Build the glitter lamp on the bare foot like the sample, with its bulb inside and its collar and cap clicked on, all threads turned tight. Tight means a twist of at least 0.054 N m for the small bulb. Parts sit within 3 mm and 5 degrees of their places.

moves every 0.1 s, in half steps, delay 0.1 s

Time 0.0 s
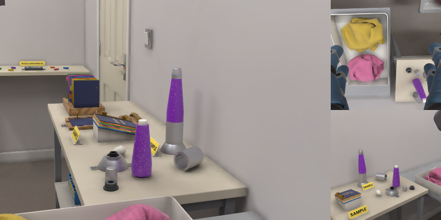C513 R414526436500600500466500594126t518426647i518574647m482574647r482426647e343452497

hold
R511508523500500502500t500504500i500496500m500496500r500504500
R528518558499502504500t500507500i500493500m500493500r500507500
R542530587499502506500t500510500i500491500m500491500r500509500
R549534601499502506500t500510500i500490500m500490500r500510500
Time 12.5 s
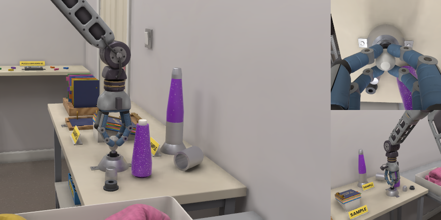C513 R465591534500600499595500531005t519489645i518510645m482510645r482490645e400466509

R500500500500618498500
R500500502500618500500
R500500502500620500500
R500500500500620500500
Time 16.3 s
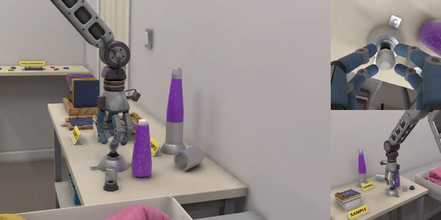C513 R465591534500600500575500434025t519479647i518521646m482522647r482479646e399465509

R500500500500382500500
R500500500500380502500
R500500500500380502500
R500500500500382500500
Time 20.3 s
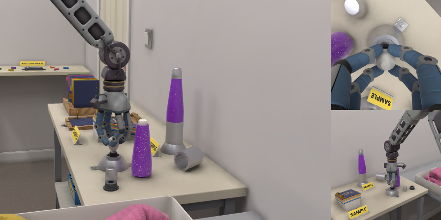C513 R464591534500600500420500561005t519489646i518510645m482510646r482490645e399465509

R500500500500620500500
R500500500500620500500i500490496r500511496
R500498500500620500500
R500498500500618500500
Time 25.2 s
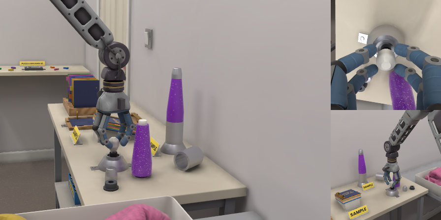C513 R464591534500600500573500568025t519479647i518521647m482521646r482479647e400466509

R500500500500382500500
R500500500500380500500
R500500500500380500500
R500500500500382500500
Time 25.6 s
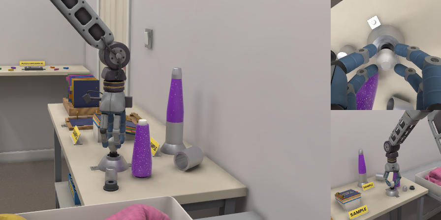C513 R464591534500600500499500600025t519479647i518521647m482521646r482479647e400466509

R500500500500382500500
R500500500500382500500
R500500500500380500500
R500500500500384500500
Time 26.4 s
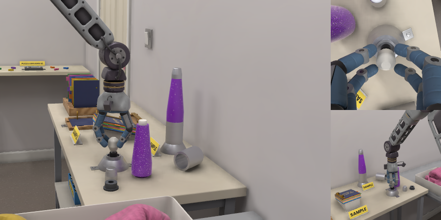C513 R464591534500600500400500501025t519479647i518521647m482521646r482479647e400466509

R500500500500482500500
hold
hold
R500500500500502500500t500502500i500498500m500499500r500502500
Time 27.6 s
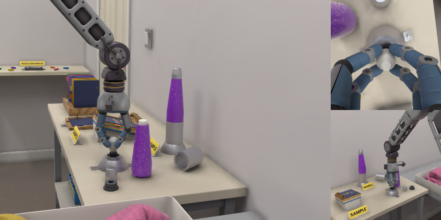C513 R464591534500600500400500509008t519488647i518513647m482513647r482488647e400466509

R500500500500618500500t500507497i500491496m500491496r500509496
R500500500500618500500i500490496m500490496r500509496
R500498500500620500500t499507496i500490495m500490495r500510495
R500498500500620500500t499506497
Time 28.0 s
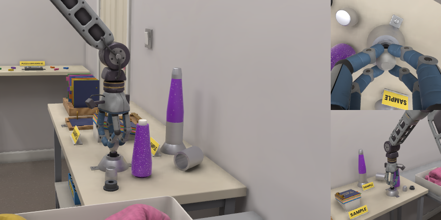C513 R464592534500600500438500579004t519490646i518511646m482511646r482489646e400466509

R500498500500620500500i500491496
R500498500500618500500
R500498500500618500500
R500498500500618500500
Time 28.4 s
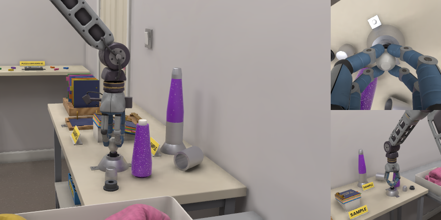C513 R464592534500600500517500599003t519491645i518510645m482510645r482490645e400466509

R500498500500620500500
R500498500500620500500
R500498500500620500500
R500498500500618500500
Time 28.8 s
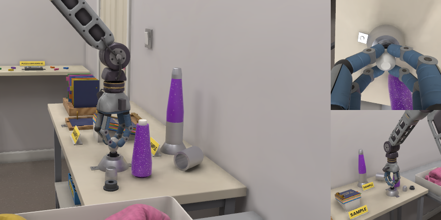C513 R464592534500600500585500553003t519491645i518510645m482510645r482490645e400466509

R500498500500618500500
R500498500500618500500
R500498500500620500500
R500498500500620500500
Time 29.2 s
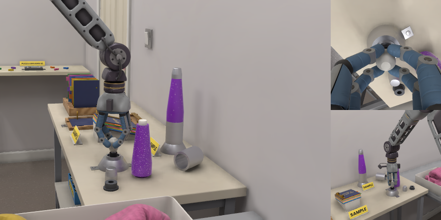C513 R464592534500600500599500484003t519491645i518510645m482510645r482490645e400466509

R500498500500620500500
R500498500498618500500
R500498500498618500500
R500498500500618500500
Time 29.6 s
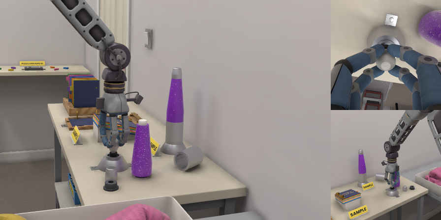C513 R464592534499600500545500411003t519491645i518510645m482510645r482490645e400466509

R500498500500620498500
R500498500500620500500
R500498500500616500500
R500498500500596500500
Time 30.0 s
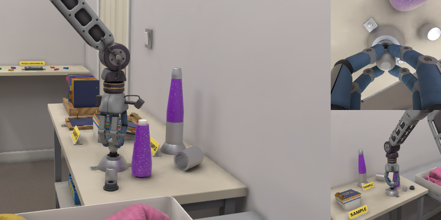C513 R464592534500600500474500403003t519491645i518510645m482511645r482490645e400466509

R500498500498574500500
R500498500500550500500t499504498i500493497m500492497r500507497
R500498500500532500500t499503499i500495498m500494498r500505498
R500498500500516500500
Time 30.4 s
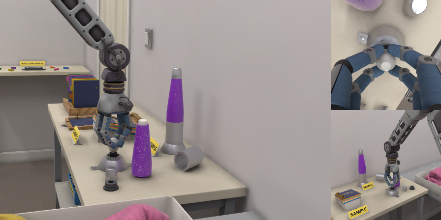C513 R464592534500600500420500440003t519491645i518510645m482511645r482490645e400466509

Rm500494498r500506498
hold
hold
R500498500500498500500t500502499i500496498m500495498r500504498
R500498500500496500500t500497500i500502500m500501500r500498500
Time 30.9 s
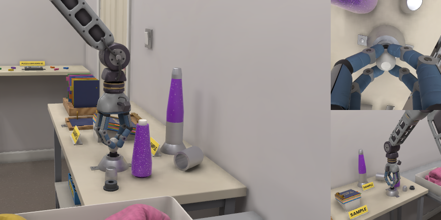C513 R464592534500600500416500446004t519490646i518510645m482511645r482490646e400466509

R500498500500490500500t500491501i500508501m500508501r500492501
R500498500500478500500t499490501i500510501m500510501r500490501
R500500500500442500500t499492501i500509501m500509501r500491501
R500502500500406500500i500505500m500504500r500495500
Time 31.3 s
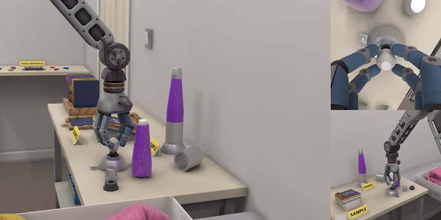C513 R464592534500600500423500436021t518481647i518518646m482519646r482482646e400466509

R500502500500386500500t500499500i500501500r500499500
R500500500500382500500
R500500500500382500500
R500500500500380500500
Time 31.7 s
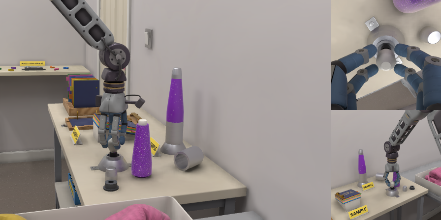C513 R464592534500600500491500400026t518479647i518521646m482521646r482479647e400466509

R500500500500380500500
R500500500500382500500
R500500500500382500500
R500500500500380500500
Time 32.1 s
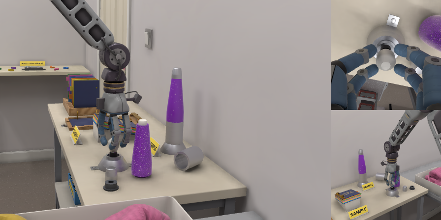C513 R464592534500600500568500426026t518479647i518521646m482521646r482479647e400466509

R500500500500380500500
R500500500500382500500
R500500500500382500500
R500498500500382500500
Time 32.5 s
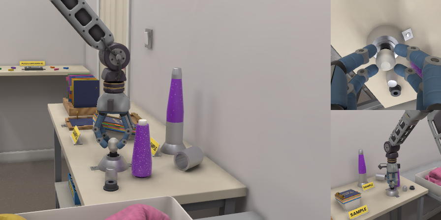C513 R464592534500600500600500501026t518479647i518521646m482521646r482479647e400466509

R500498500500380500500
R500500500500380500500
R500502500500382502500
R500500500500382502500
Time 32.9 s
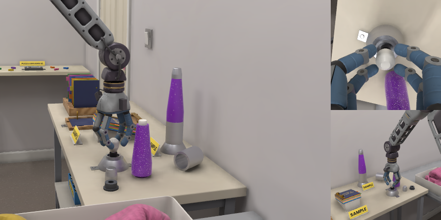C513 R464592534500600500573500568026t518479647i518521646m482521646r482479647e400466509

R500500500500382500500
R500500500500380498500
R500500500500380500500
R500500500500382500500
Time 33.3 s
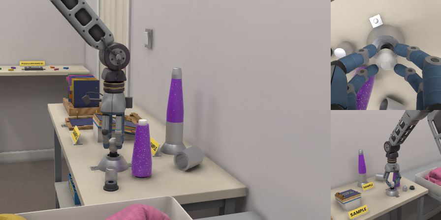C513 R464592534500600500489500599026t518479647i518521646m482521646r482479647e400466509

R500500500500390500500
R500500500500400500500
R500500500500428500500
R500500500500458500500
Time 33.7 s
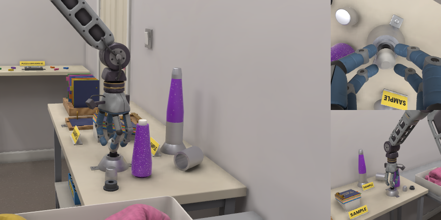C513 R464592534500600500430500571026t518479647i518521646m482521646r482479647e400466509

R500500500500482500500
hold
hold
R500500500500502500500t500502500i500499500m500499500r500502500
R500500500500504500500t500506500i500495500m500495500r500505500
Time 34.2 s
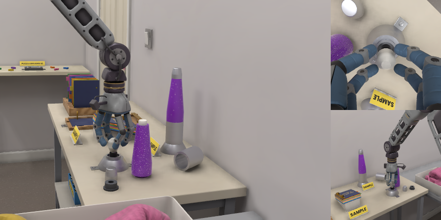C513 R464592534500600500417500556026t518479647i518521646m482521646r482479647e400466509

R500500500500506500500i500492500m500492500
R500500500500508500500t500505500i500495500m500496500r500505500
R500500500500514500500t500505500i500495500m500495500r500505500
R500500500500528500500i500496500m500496500r500505500
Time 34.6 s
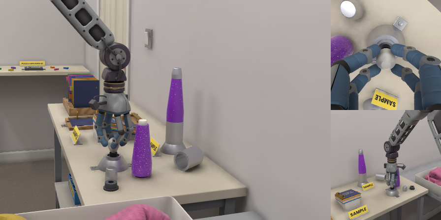C513 R465592534500600500419500559013t518485647i518515646m482515646r482484647e400466509

R500500500500564500500t500502499i500497499m500497499r500503499
R500500500500596500500t500504497i500494497m500494497r500505497
R500500500500614500500t500506497i500493497m500494497r500506497
R500500500500618500500i500492497m500494497r500506497
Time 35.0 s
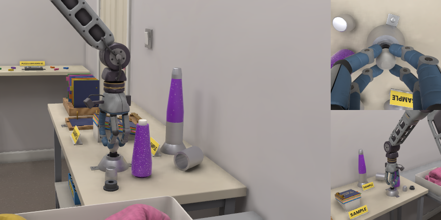C513 R464592534500600500441500581010t518487647i518513646m482513646r482488646e400466509

R500500500500620500500t500506497i500491496m500492497r500507497
R500500500500620500500t500508497i500489495m500490496r500509496
R500498500500618500500r500510496
R500498500500618500500
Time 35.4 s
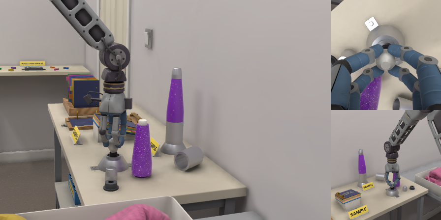C513 R464592534500600500530500595005t519489645i518511645m482510645r482490645e400466509

R500498500500620500500
R500498500500620500500
R500500500500618500500
R500500500500618500500
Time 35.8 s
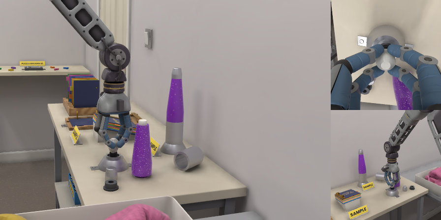C513 R464592534500600500591500542004t519490645i518510645m482510645r482490645e400466509

R500498500500620500500
R500498500500620500500
R500498500500618500500
R500498500500618500500
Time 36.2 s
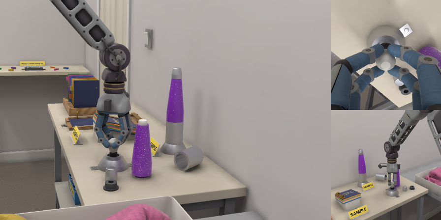C513 R464592534500600500596500471004t519490645i518510645m482510645r482490645e400466509

R500498500500620500500
R500500500500620500500
R502498500498618500500
R502498500498618500500t500505498i500492497m500492497r500507497
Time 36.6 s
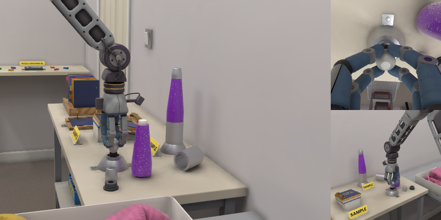C513 R464592534500600500533500406004t519490645i518510645m482510645r482490645e400466509

R502498500500620500500t500504499i500494498m500494498r500506498
R502500500500618498500t499505498i500492497m500493498r500506498
R504500501500606498500t499508497i500490496m500493497r500505497
R504498501500590500500t499510496i500488496m500492497r500504498
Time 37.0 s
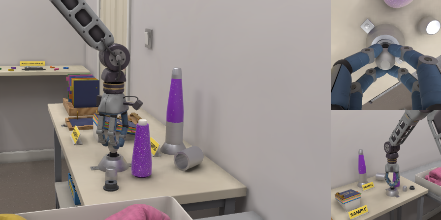C513 R464593534500600500454500411008t519487647i518511646m482508644r482496644e400466509

R506498501500564500500
R506498501500540500500i500489496
R506498501500520498500
hold
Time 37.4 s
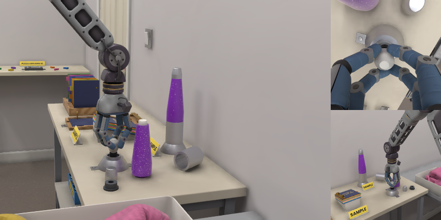C513 R464593534500600499420499440007t519486647i518510645m482511646r482500642e400466509

R506496499
R506496499502502500500
hold
hold
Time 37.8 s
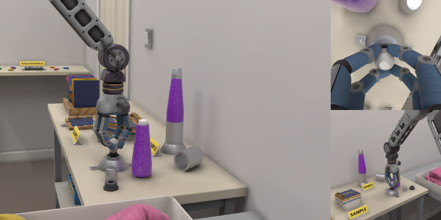C513 R464593534500600499417500444007t519486647i518509646m482511646r482501642e400466509

R506498499t500509497i500492497m500491496
R506500499t500503499i500497499m500497499r500499500
Rt500499500i500501500m500501500
hold
Rt500499500i500501500r500498500
Rt500499500i500501500m500499499r500497500
Rt500496500i500504501m500501500r500494501
Rt499493500i500509501m500505500r500484503
Rt499489499i500514501m500509500r500472504
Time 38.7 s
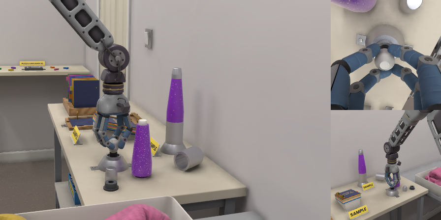C513 R464593534500600499417500445010t519484647i518511645m482515646r482502641e400466509

Rt499490499i500517500m500511500r500464505
Rt500491499i500513500m500512500r500461503
Rt500491500i500510500m500512500r500480501
Rt500491500i500509500m500512500r500493501
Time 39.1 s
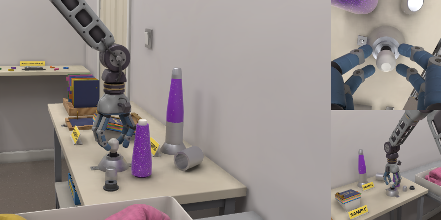C513 R465593534500600500417500445041t518471646i518528646m482526647r482468645e401466509

Rt500490500i500510500m500512500r500498501
R500488500500496500500t500491500i500510500m500510500r500497501
R502458500498486498500t500495501m500506500
R510426500495470495500t500498500
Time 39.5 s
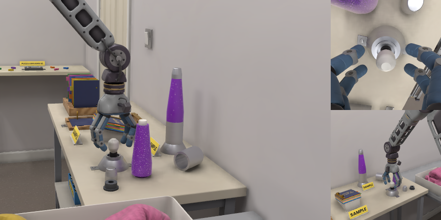C513 R465592534500600500417500444064t518459646i518540646m482540647r482459646e400466509

R527408498492452492500
R544404494490438490500
R559406491490432488500
R572414489491430486500
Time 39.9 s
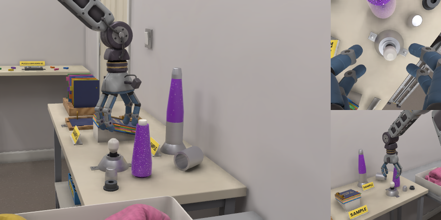C513 R470575533506600496438501422070t518457646i518543646m482543647r482457647e393462507

R584426490493430486500
R594444490495430485500
R603470490498430483500
R604496493500430484500
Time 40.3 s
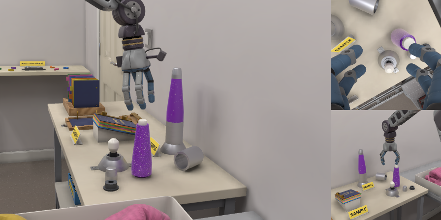C513 R486560531518598497482500402070t518457646i518543646m482543647r482457647e394462505

R597526497502430484500
R586550501503432484500
R569570503506434483500
R552584505507438485500
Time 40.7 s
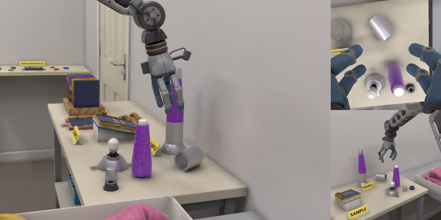C513 R506563531527596509531500405070t518457646i518543646m482543647r482457647e405468504

R538588506507442487500
R527586508507446489500
R517576508506454491500
R511562507506466493500
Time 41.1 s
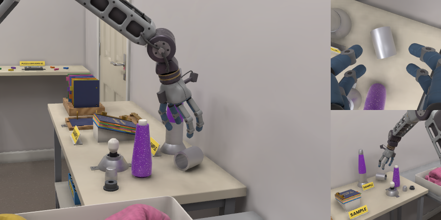C513 R515580533528593525566500425070t518457646i518543646m482543647r482457647e417476502

R505540503505478495500
R502522502503488497500
R500510502502494498500
hold
